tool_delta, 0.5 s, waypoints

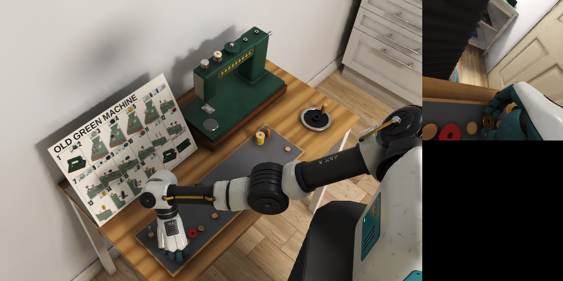R -87 1196 509, 1 100 -3, 26 -3 -96, 20, tips 15 26 125, 24 61 126, 7 61 125, -10 40 66, -21 39 59. Base. Camera 1222, 0 80 61, 100 0 0

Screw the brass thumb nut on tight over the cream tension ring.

R512482460499500508483t500511498i499495499m499495499r500500495l502500495 B500500500
